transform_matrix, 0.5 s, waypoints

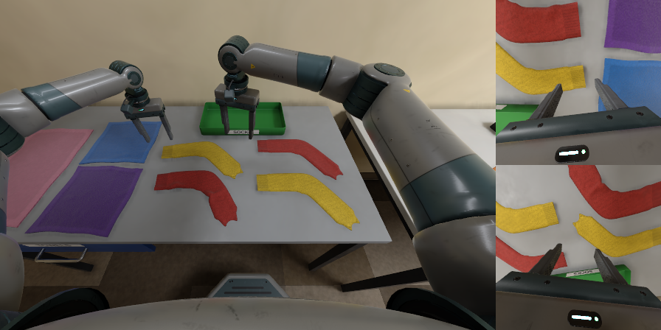R 634 34 973, 0 0 -100, 31 95 0, 82. L 689 373 896, 0 0 -100, -17 99 0, 82. Base. Head 0 52. Camera 132 2 1419, 62 0 -79, 0 -100 0
right matrix: -0.949 0.315 -0.002 0.634 0.315 0.949 0.000 0.034 0.002 -0.001 -1.000 0.973; gripper: 0.082
left matrix: -0.986 -0.166 -0.004 0.689 -0.166 0.986 -0.003 0.373 0.004 -0.003 -1.000 0.896; gripper: 0.082
base: 0.000 0.000 0.000
head: 0.000 0.902

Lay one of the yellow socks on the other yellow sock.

right matrix: -0.818 0.575 -0.004 0.601 0.575 0.818 -0.003 0.051 0.001 -0.005 -1.000 0.891; gripper: 0.064
left matrix: -0.986 -0.166 0.002 0.689 -0.166 0.986 -0.002 0.373 -0.002 -0.002 -1.000 0.862; gripper: 0.064
